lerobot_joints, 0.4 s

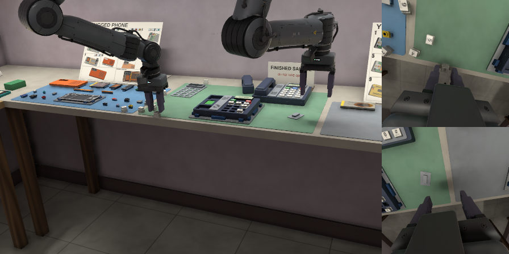R joints -22 -12 25 116 -33 -92 5, 272 -309 101, 0 0 -100, 0 -100 0, 71. L joints -41 22 -18 115 -1 -65 32, 173 221 30, 11 1 -99, 5 -100 0, 30. Torso joints 575. Base. Camera -986 -480 494, 83 41 -38, 42 -91 -6
{"right_j1.pos": -21.8, "right_j2.pos": -12.4, "right_j3.pos": 25.1, "right_j4.pos": 116.5, "right_j5.pos": -33.4, "right_j6.pos": -91.8, "right_j7.pos": 5.3, "right_grip.pos": 76, "left_j1.pos": -40.9, "left_j2.pos": 21.6, "left_j3.pos": -17.5, "left_j4.pos": 115.2, "left_j5.pos": -1.4, "left_j6.pos": -64.7, "left_j7.pos": 31.6, "left_grip.pos": 32, "t1.pos": 574.9, "forward.pos": 0.0, "left.pos": 0.0, "turn_left.pos": 0.0}

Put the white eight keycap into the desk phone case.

{"right_j1.pos": -21.9, "right_j2.pos": -12.3, "right_j3.pos": 25.0, "right_j4.pos": 116.5, "right_j5.pos": -33.4, "right_j6.pos": -91.7, "right_j7.pos": 5.4, "right_grip.pos": 76, "left_j1.pos": -40.8, "left_j2.pos": 24.0, "left_j3.pos": -20.8, "left_j4.pos": 113.6, "left_j5.pos": 3.8, "left_j6.pos": -60.0, "left_j7.pos": 31.2, "left_grip.pos": 32, "t1.pos": 575.0, "forward.pos": -0.1, "left.pos": 0.1, "turn_left.pos": 0.0}
